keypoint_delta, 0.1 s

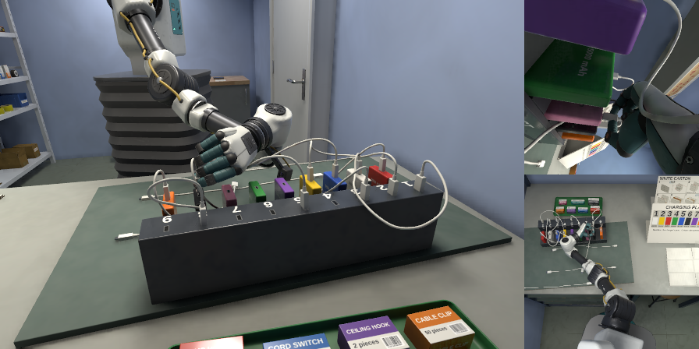R -123 207 458, -88 37 -31, 23 -25 -94, 0, tips 14 36 106, 19 55 106, 7 45 63, -11 43 56, -22 42 51. Base. Camera 347, -1 39 92, 100 2 0

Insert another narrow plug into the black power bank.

R499503501501500499501500499t507523486i505480485m500500500r500500500l500500500 B500500500
